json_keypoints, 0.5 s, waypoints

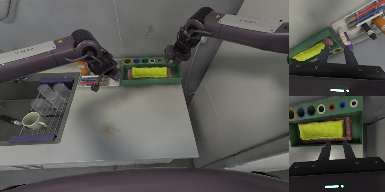R 664 -163 158, 34 17 -92, 0 -98 -18, 32. L 597 125 165, 55 0 -83, 47 83 31, 39. Base. Camera 129 -4 656, 56 -3 -83, -5 -100 0
{"right": {"points": [622.9, -183.0, 269.2, 663.9, -137.2, 162.8, 664.1, -188.9, 153.7]}, "left": {"points": [530.4, 124.9, 264.8, 610.4, 149.5, 173.9, 582.9, 100.5, 155.6]}, "base": [0.0, 0.0, 0.000]}

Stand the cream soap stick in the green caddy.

{"right": {"points": [623.3, -183.0, 269.3, 664.3, -137.2, 163.0, 664.5, -188.8, 153.7]}, "left": {"points": [530.6, 145.7, 238.1, 614.8, 177.0, 152.7, 614.3, 114.9, 152.0]}}
